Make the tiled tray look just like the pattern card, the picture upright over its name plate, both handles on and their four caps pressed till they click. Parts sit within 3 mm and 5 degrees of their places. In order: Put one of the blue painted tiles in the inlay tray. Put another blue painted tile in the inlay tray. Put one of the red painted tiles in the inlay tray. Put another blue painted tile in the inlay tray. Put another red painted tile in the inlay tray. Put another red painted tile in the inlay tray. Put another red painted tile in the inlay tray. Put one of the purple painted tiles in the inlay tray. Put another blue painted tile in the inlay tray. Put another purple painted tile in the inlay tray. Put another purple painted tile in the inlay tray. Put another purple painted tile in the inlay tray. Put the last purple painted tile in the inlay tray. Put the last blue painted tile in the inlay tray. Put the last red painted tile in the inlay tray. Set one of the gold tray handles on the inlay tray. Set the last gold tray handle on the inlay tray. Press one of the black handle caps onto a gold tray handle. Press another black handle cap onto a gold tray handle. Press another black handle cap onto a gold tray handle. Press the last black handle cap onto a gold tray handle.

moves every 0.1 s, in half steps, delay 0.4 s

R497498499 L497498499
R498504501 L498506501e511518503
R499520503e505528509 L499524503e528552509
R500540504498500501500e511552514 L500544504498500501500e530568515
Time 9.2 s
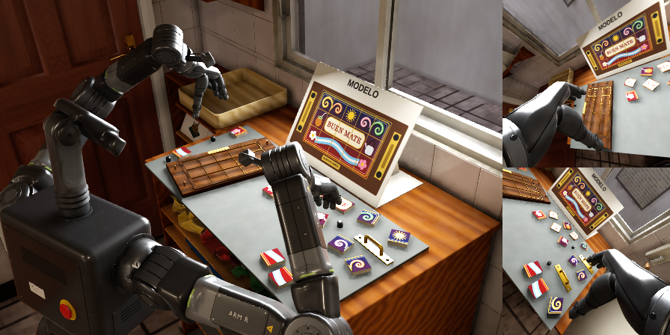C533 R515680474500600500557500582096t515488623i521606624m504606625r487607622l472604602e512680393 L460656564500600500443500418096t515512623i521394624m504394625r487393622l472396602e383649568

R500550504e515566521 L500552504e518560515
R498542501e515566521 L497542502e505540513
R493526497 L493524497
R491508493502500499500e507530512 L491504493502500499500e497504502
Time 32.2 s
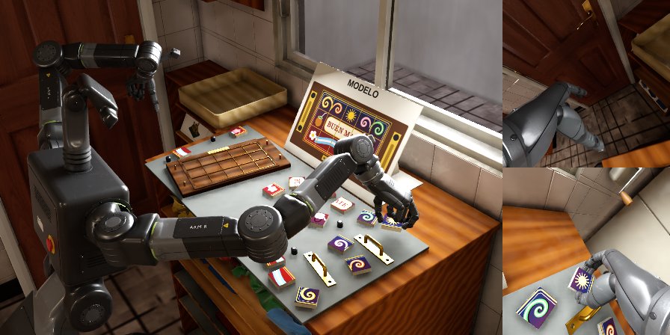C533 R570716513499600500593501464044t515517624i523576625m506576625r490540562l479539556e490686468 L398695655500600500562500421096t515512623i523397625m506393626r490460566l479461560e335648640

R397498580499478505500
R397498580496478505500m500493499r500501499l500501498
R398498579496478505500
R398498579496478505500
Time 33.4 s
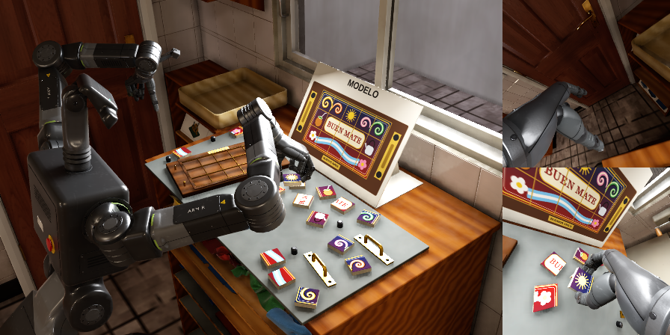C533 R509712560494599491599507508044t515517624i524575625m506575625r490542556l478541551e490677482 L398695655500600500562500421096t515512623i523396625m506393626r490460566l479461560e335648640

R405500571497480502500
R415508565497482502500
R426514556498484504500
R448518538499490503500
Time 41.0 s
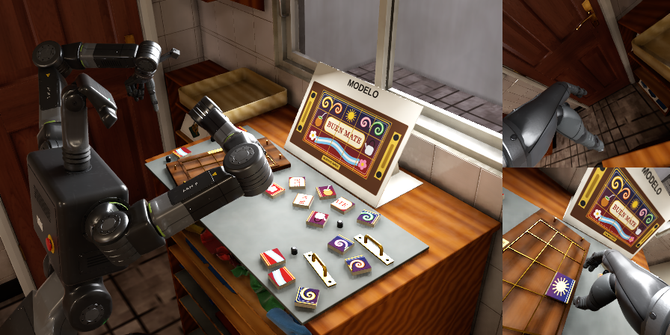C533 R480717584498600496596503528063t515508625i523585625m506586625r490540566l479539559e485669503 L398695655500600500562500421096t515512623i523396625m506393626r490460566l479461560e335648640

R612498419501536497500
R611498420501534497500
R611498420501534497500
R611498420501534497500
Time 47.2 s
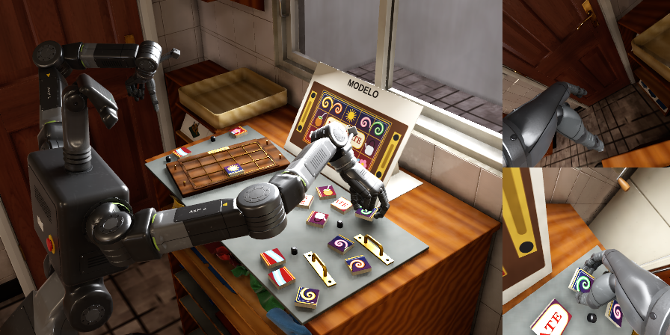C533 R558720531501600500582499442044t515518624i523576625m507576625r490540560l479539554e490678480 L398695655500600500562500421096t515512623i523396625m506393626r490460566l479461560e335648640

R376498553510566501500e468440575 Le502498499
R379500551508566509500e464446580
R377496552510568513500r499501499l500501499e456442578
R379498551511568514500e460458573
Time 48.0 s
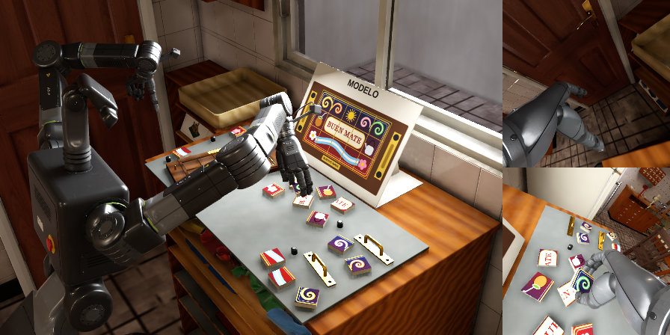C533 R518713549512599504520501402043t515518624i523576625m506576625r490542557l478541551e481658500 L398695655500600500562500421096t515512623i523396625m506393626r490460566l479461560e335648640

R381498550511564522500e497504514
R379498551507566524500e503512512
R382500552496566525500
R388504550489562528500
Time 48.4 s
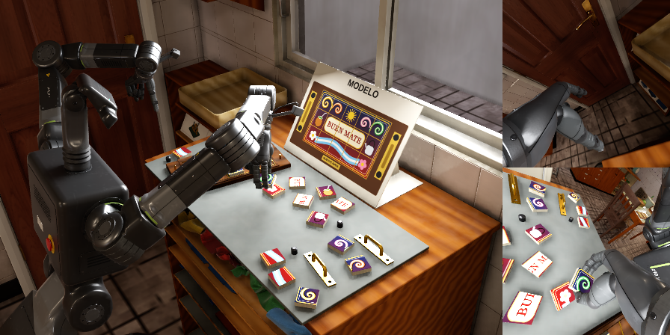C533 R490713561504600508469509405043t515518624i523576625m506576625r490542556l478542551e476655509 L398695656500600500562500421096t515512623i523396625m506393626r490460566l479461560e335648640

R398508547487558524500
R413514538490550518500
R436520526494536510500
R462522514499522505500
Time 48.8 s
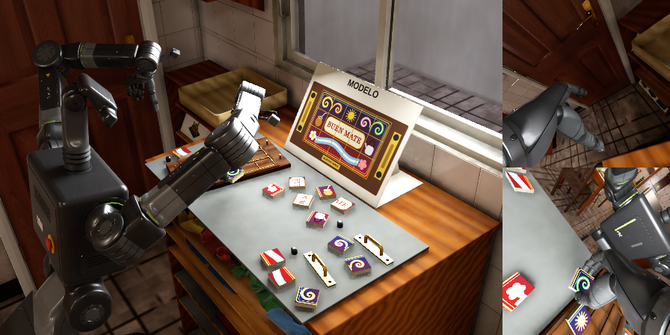C533 R469713570496599512434506425043t515518624i523576625m506576625r490542556l478542551e475656512 L398695655500600500562500421096t515512623i523396625m506393626r490460566l479461560e335648640

R482514506
hold
hold
hold
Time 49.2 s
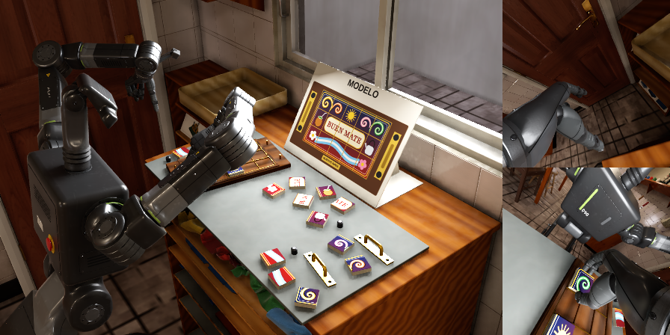C533 R450715579486599506411490455043t515518624i523576625m506576625r490542556l478542551e475659516 L398695656500600500562500421096t515512623i523396625m506393626r490460566l479461560e335648640

R500498496t500513498m500493498r500501499
hold
hold
R500496496502502503500
R500496493505502504500
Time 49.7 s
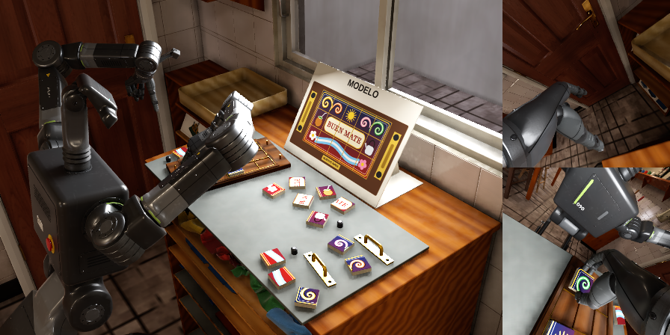C533 R446718581485599507409489460043t515518624i523576625m506576625r490542556l478542551e475659516 L398695655500600500562500421096t515512623i523396625m506393626r490460566l479461560e335648640

R500502493
R500510496
R499516498
R501514497
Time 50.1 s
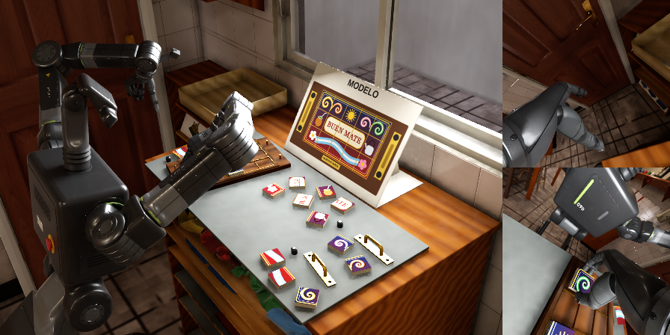C533 R446718581484598507409489460043t515517624i523576625m506576625r490543556l478542551e476659515 L398695655500600500562500421096t515512623i523396625m506393626r490460566l479461560e335648640

hold
R502500496
R502498496
R502500496499500498500
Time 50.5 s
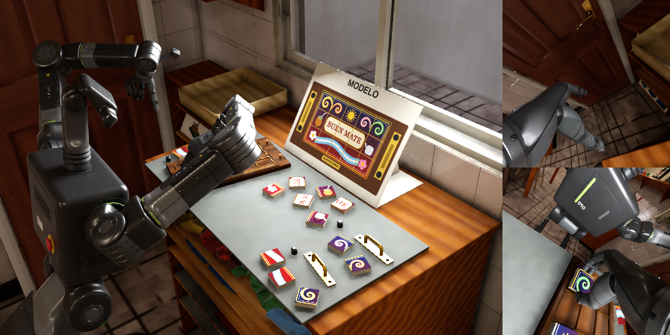C533 R446719580483598510409488461043t515517624i523576625m506576625r490543556l478542551e477661514 L398695655500600500562500421096t515512623i523396625m506393626r490460566l479461560e335648640

R499502498496500489500
R496502500490502480500e472470524
R497502499491502482500
hold
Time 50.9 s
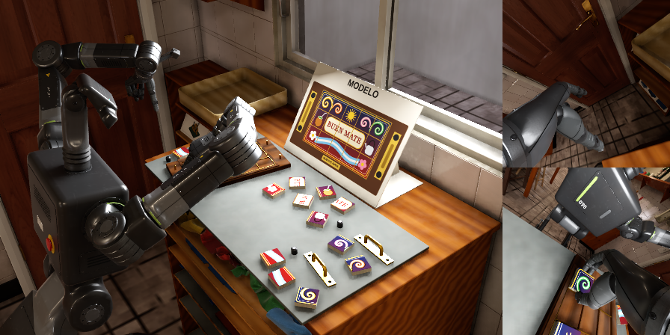C533 R447721580483598510409488461043t515518624i523576625m506576625r490543556l478542551e477661514 L398695655500600500562500421096t515512623i523396625m506393626r490460566l479461560e335648640

R501498497
hold
hold
R501498497t501511498i500494499m500494498
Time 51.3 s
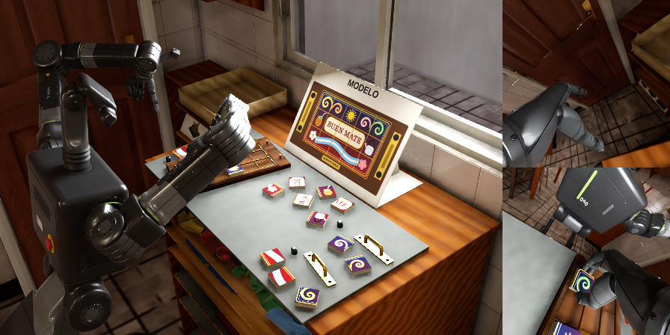C533 R446722580491599505408494462043t514518624i523576625m506576625r490543556l478542551e473657517 L398695655500600500562500421096t515512623i523396625m506393626r490460566l479461560e335647640

Rt500505500i500498500m500497500
R501500497t500499500i500501500m500501500
Ri500501500m500501500
Rt500498500i500501500m500501500
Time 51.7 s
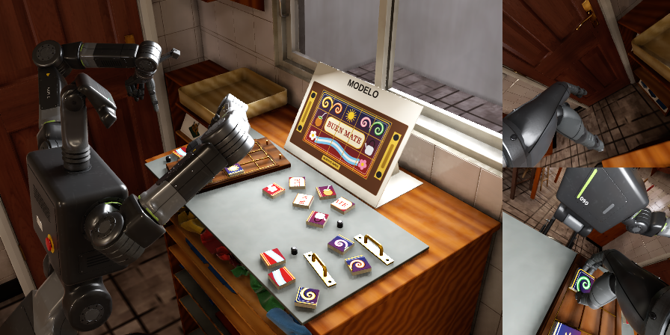C533 R446722580493600504408495462044t514518624i523576625m506576625r490543556l478542551e473657517 L398695655500600500562500421096t515512623i523396625m506393626r490460566l479461560e336647640

Rt500498500i500502500m500502500
Rt500495500i500504500m500504500r500500501
Rt501494500i500506500m500506500r500499502l500499501
Ri500504500m500504500r500498506l500499504
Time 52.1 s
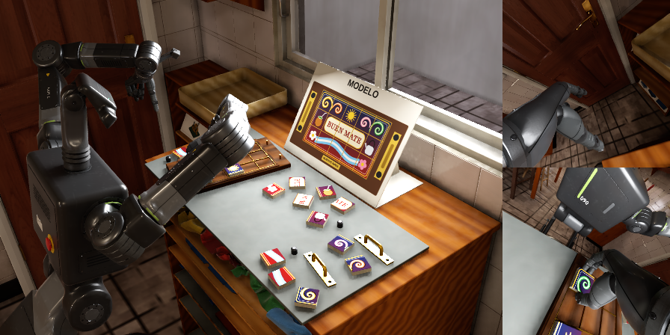C533 R446722580493600505408495462047t514517625i523578625m506578626r490543556l478542551e473657517 L398695655500600500562500421096t515512623i523396625m506393626r490460566l479461560e336647640

Ri500501500m500501500r500499504l500498504
Rr500497504l501498506
Rr500498504
R499496498l501499504
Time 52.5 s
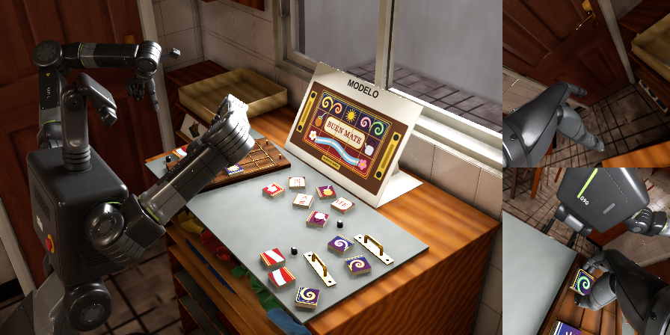C533 R447722580493600504408495462057t514511625i523583625m506583626r490542557l478542551e473657517 L398695655500600500562500421096t515512623i523396625m506393626r490460566l479461560e335647640

R499492498
R498490497r500501502
R498492497
hold
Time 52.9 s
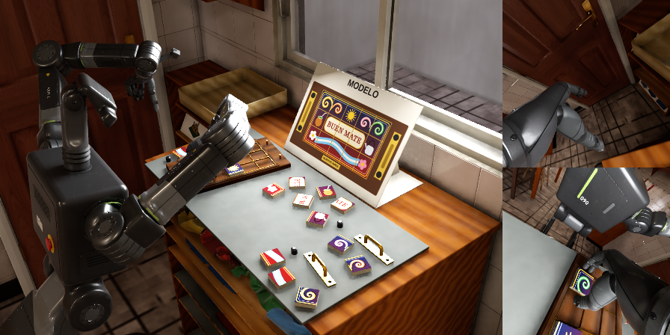C533 R447722580493600505408495462059t515510625i523583625m506583626r490539563l478539558e473657517 L398695655500600500562500421096t515512623i523396625m506393626r490460566l479461560e335647640

hold
R501498497
hold
hold
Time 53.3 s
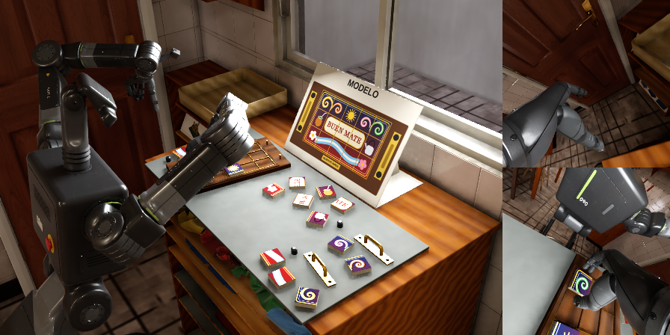C533 R446721580493600505408495462059t515510625i523583625m506583626r490540565l479539559e473656517 L398695655500600500562500421096t515512623i523396625m506393626r490460566l479461560e335647640

hold
R500498496
hold
R500498496
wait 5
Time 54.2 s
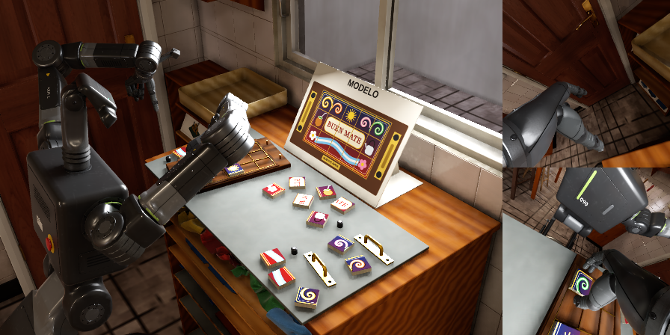C533 R447721580493600505408495462059t515510625i523583625m506583626r490540566l479539559e473656517 L398695655500600500562500421096t515512623i523396625m506393626r490460566l479461560e335647640

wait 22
R507482489500496500500 L510506485t500496501i500501500m500501499
R514468477502490499500 L521516473t500488502i500506501m500507500e527506507
R529458455505480497500 L539528456t500484501i500511500m500512500e547506509
R543460432508468493500 L552540443t500486500m500513500e562498503
R555462413512460486500 L564548432t500490500m500512500e579486492
R561468403514454480500 L568552427i500506499m500512500e590484486
R563470399509452480500 L565552429t500495500i500504500m500506500e591486481
R565474398502450480500 L561554434497502499500t500487499i500504500m500501499r500500499l500500499e588488476
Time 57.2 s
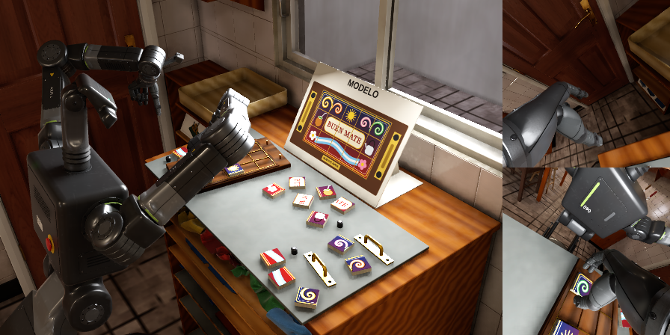C533 R449716576494600505411497455059t515510625i523583625m506583626r490540566l479539559e474654513 L402699651500600500562500421084t515501625i523404627m506400625r490460566l479461560e341648641

R569474396494450482500 L552554443t500499500i500502500m500502500r500500499e582496477
R570474395490450483500 L544550453t499500500i500505500m500504500r500500501
R570474398486450485500e497494429 L529542466t500503500i500505500r500500501l501500500
R568474399487450487500e487486431 L515532482t501488499i500505500m500504500r500500499l501499499
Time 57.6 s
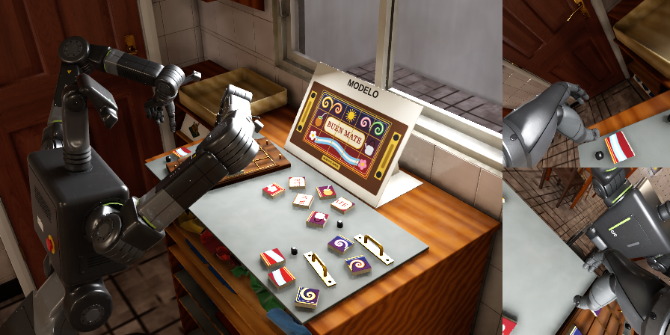C533 R462709558502599514429511431059t515510625i523583625m506583626r490540566l479539559e476649496 L416709637500600501562501421063t515491625i523412625m506415625r490460566l479461560e358645638

R568474399486452488500e477478430 L503516493t500501500i500502500m500501500r500500499l500500501
R570472398483450491500e467472429 Lt500503500r500500501
R570472398482448501500e461470435 Lr500500501l500500501
R569474401484450512500e460474440
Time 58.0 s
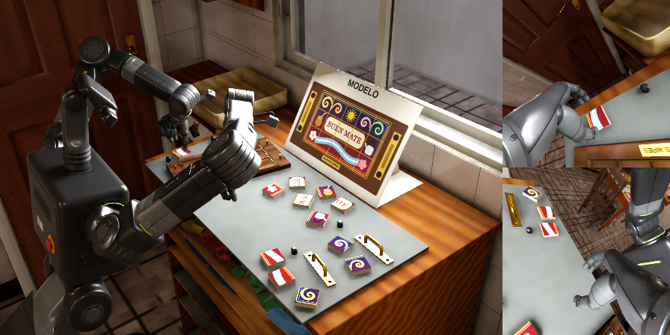C533 R477705537509599511459514410059t515510625i523583625m506583626r490540566l479539559e476647481 L425720627500600500561500421056t515488624i523417625m506418625r490460566l478461559e373645634

R567476409486454515500e468486442
R560480418491460512500e478502443
R543484439494470506500e488510453
R527488459497480502500e494510466
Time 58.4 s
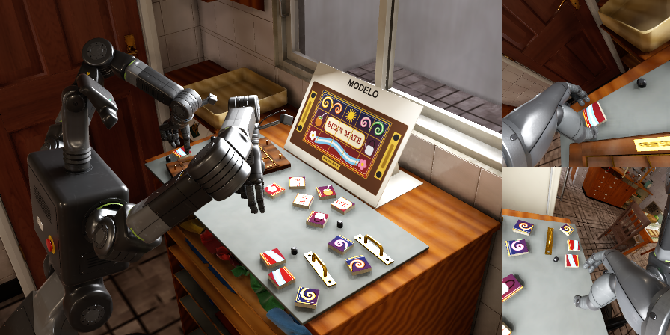C533 R491699516510599505493506400059t515510625i523583625m506583626r490540566l479539559e470642465 L426722627500600499561500421054t515487624i523419625m506419625r490460566l478461560e374646634

R513492478497488499500e497504483
hold
R498498501
hold
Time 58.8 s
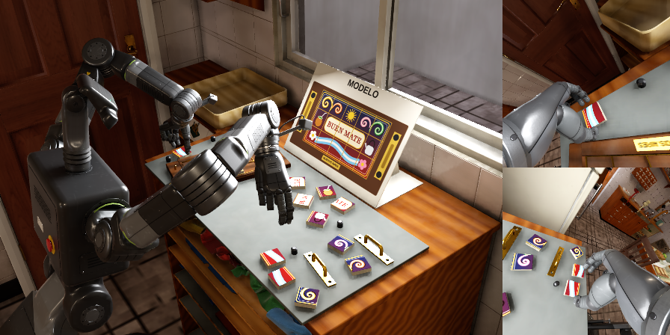C533 R503696500500600501521501402059t515510625i523583625m506583626r490540566l479539559e465642454 L426722627500600499561499421055t515488624i523419625m506419625r490460566l479461560e374646634

hold
hold
hold
R495496503
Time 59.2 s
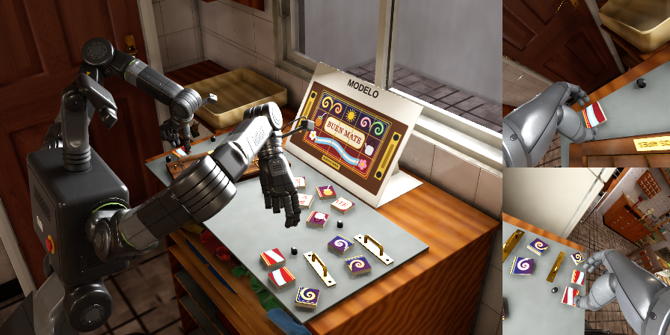C533 R505695497500600500526500403059t515510625i523583625m506583626r490540566l479539559e465643451 L426722627500600499561499421055t515488624i523419625m506419625r490460566l479461560e374646634

hold
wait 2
L497508499
L497516502
L495522503
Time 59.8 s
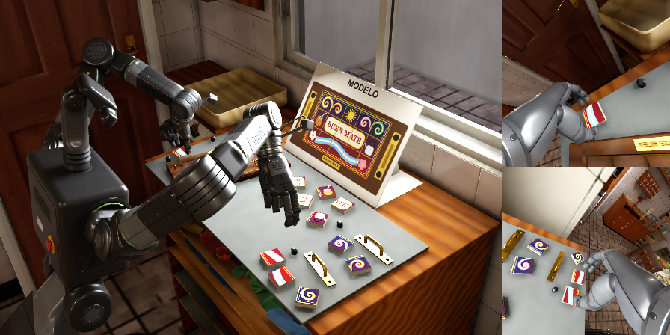C533 R504695497500600500526500403059t515510625i523583625m506583626r490540566l479539559e465642452 L426722627500600499561500421055t515488624i523419625m506419625r490460566l479461560e374646634

L495518503502500499500
L497510502
hold
hold
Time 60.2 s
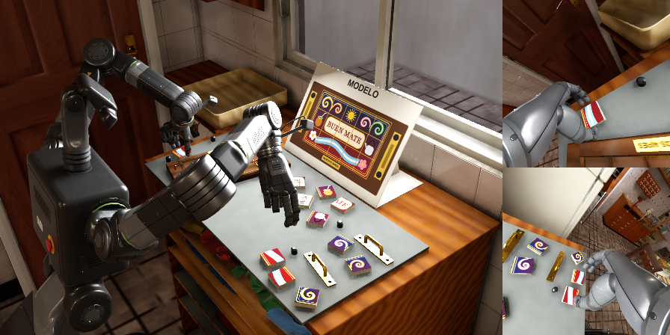C533 R504695497500600500526500403059t515510625i523583625m506583626r490540566l479539559e465642452 L426724627500600499561500421055t515488624i523419625m506419625r490460566l479461560e375647634

hold
L499498498t500494500i500505500m500505500
L499498498498500501500
Li500505500m500505500
Lt500499500i501500500m501500500
Lt500495500i500502500m500502500r500500499l500500499
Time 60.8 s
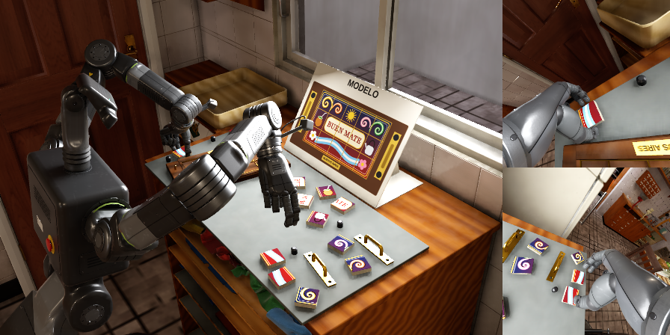C533 R504695497500600500526500403059t515510625i523583625m506583626r490540566l479539559e465642452 L425727627500600500561500421055t515488624i523419625m506419625r490460566l479461560e375648635

L497494499t500490499i500504499m500504499r500500497l500500497
L497478499500502500500t501487498i499506499m500506498l501500497
L501458497500508500500r500500497
L508440493501524497500t501487498i499508499m500507499r500500497l501499497
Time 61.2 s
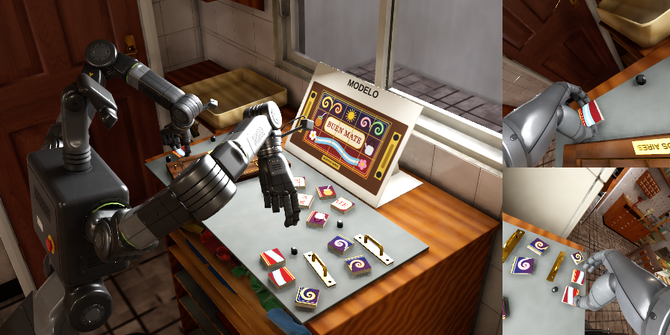C533 R504695498500600500526500403059t515510625i523583625m506583626r490540566l479539559e465642452 L426727627500600499561500421047t515484624i524423625m506423625r490460566l479461560e376648635

L515434486500540496500
L521448481499558494500r500500497e469482495
L526470477497568495500i500507499r500500497l500500498e469490502
L528488476496574493500
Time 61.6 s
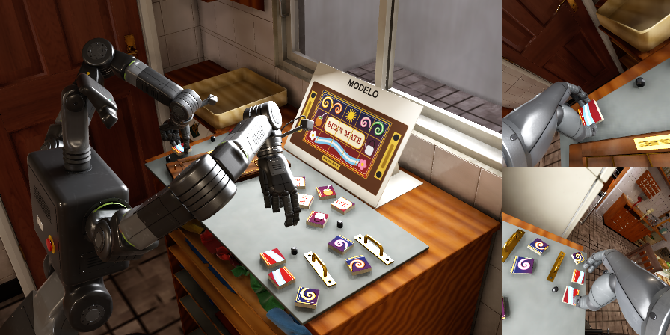C533 R504695498500600500526500403059t515510625i523583625m506583626r490540566l479539559e465642452 L426721627500600499558500418044t515482624i523424625m507424625r490460563l479461557e374646635

L531494477496578493500r500499497l500500498
L531498477494578494500
L530498475492578495500e466528529
L530498475492578495500r500499499l500499499e466530529
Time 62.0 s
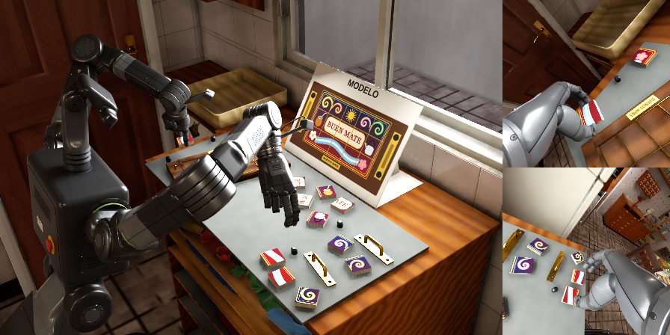C533 R504695497500600500526500403059t515510625i523583625m506583626r490540566l479539559e465643452 L431713622503600497520497402044t515482624i524424625m507424625r490460559l479460554e368643634

L531498474492580495500e469534530
L532500476491578496500e478538529
L531502477492574498500r499499499l500499499e486540527
L528506481492568498500e493538523
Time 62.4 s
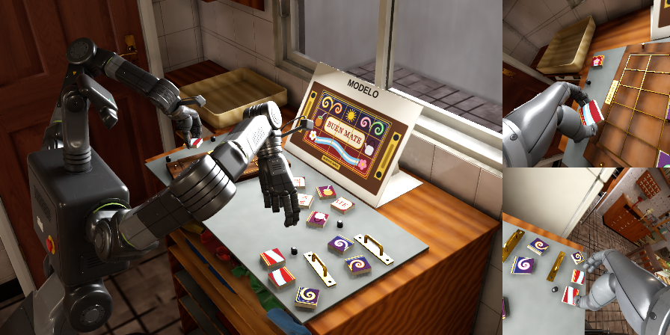C533 R504695498500600500526500403059t515510625i523583625m506583626r490540566l479539559e465643452 L438712617503600491465493407044t515482624i524424625m507424625r490459557l479460552e362647639

L524512481493560500500
L517518485496544500500
L510524489496528500500
L504516495497512499500
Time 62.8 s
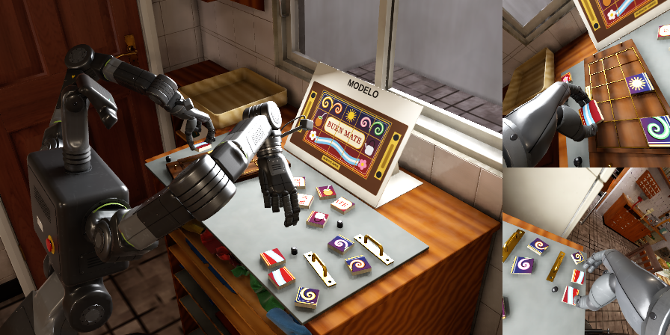C533 R504695498500600500526500403059t515510625i523583625m506583626r490540566l479539559e465643452 L444713612498599485422489439044t515482624i524424625m507424625r490458556l478458551e358654644

hold
hold
hold
L497506499
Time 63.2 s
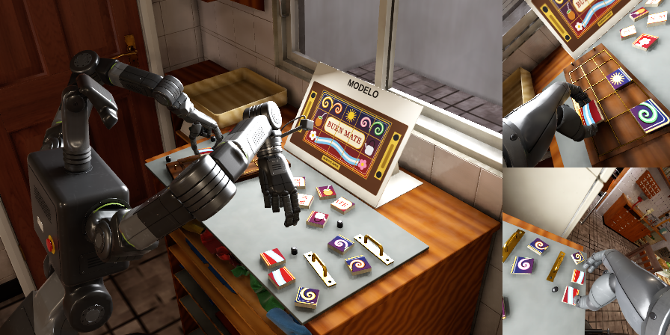C533 R504695498500600500526500403059t515510625i523583625m506583626r490540566l479539559e465643452 L448717610493598483408487463044t515482624i524424625m507424625r490458556l478458551e359660647

L497514499502500499500
L497518499t502487498m499507498r500499500
L498514501
L500506500
L501500502
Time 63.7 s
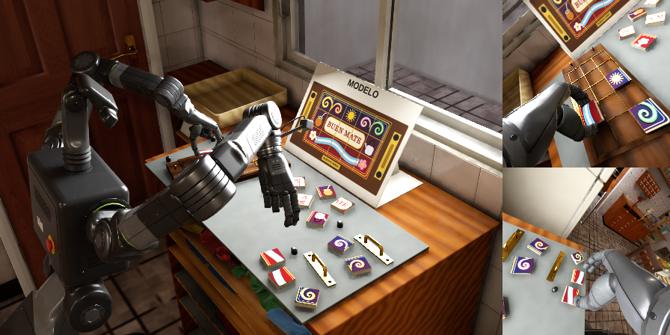C533 R504695498500600500526500403059t515510625i523583625m506583626r490540566l479539559e465643452 L448717610493598483408488464044t515482624i524424625m507424625r490458556l478458551e359661648

hold
L499498503502500499500
L499500498513500495500
L497502495523498491500
